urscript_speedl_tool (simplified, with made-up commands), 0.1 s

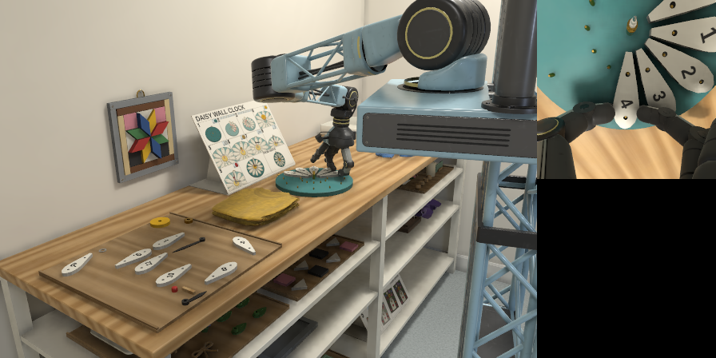R 237 555 1706, -6 100 1, -41 -4 91, 27, tips 0 -27 158, 30 127 155, 0 23 161, -30 123 159. Base. Camera 583, -1 32 95, 100 3 0

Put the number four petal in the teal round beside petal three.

speedl(in_tool([0.000, 0.000, 0.000, 0.00, 0.00, 0.00]), a=5)
rq_move(203)
set_thumb([0.000, -0.018, 0.001])
set_index([0.000, 0.000, 0.000])
set_middle([0.000, 0.017, 0.002])
set_ring([0.000, 0.000, 0.000])
set_base([0.000, 0.000, 0.00])
